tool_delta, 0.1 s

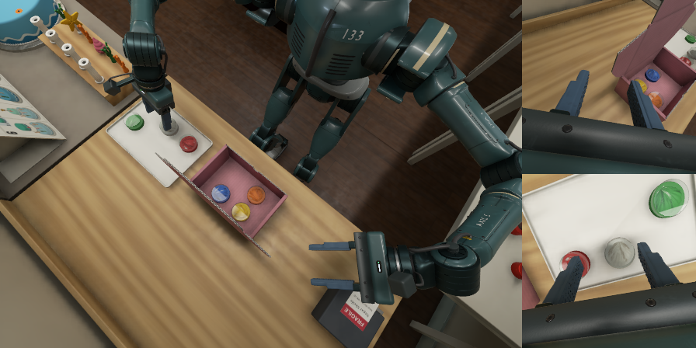R -271 596 361, -19 96 -18, -70 0 71, 70. L 123 474 -25, -89 46 0, 1 1 100, 50. Base. Camera 698, 3 95 31, 100 -3 0

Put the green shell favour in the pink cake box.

R505552511500500501500 L500500500 B500500500
